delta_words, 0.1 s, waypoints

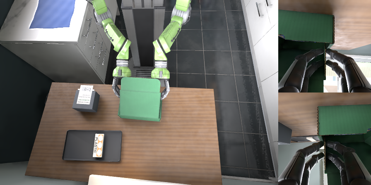R -156 768 276, -8 52 -85, 99 -2 -10, 4, tips 18 -8 147, 18 12 146, -18 10 147, -18 -9 147. L 41 767 258, -6 52 -85, 100 3 -6, 4, tips 18 10 147, 18 -10 146, -18 -10 146, -18 11 147. Base. Camera 1717, -8 94 35, 100 8 0

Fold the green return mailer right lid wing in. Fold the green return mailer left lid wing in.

R left 2 up 5 away 6 tipaway 0 open 36t500480499i500516501m500515500r500483500 L right 2 up 4 away 6 tipaway 0 open 38t500522499i500481500m500481500r500519500 B500501500
